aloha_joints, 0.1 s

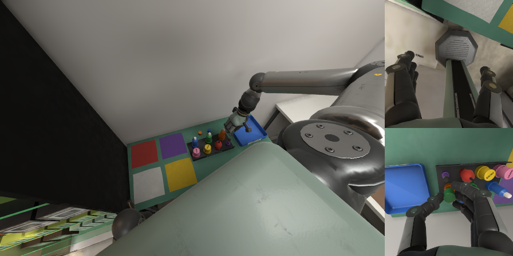R joints 71 90 -97 111 -62 -5 32, 349 -475 159, 3 10 -99, 21 97 11, 19, tips 0 -18 145, 23 13 146, 0 19 147, -23 14 146. L joints -15 31 -54 134 27 -101 123, 211 105 102, 0 0 -100, 0 -100 0, 126, tips 0 76 145, 23 -74 147, 0 -74 147, -23 -74 147. Torso joints 869. Base. Camera 107 -48 806, 48 -32 -82, -55 -83 -1
[-0.264, 0.548, -0.939, 2.341, 0.477, -1.765, 2.142, 1.00, 0.000, 0.076, 0.145, 0.023, -0.074, 0.147, 0.000, -0.074, 0.147, -0.023, -0.074, 0.147, 1.234, 1.563, -1.696, 1.943, -1.076, -0.080, 0.553, 0.15, 0.000, -0.018, 0.145, 0.023, 0.013, 0.146, 0.000, 0.019, 0.147, -0.023, 0.014, 0.146, 0.869, 0.000, 0.000, 0.000]

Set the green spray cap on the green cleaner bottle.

[-0.264, 0.548, -0.939, 2.341, 0.477, -1.765, 2.142, 1.00, 0.000, 0.076, 0.145, 0.023, -0.074, 0.147, 0.000, -0.074, 0.147, -0.023, -0.074, 0.147, 1.234, 1.469, -1.674, 1.937, -1.084, -0.097, 0.654, 0.03, 0.000, -0.017, 0.145, 0.023, 0.014, 0.146, 0.000, 0.014, 0.146, -0.023, 0.015, 0.146, 0.869, 0.000, 0.000, 0.000]
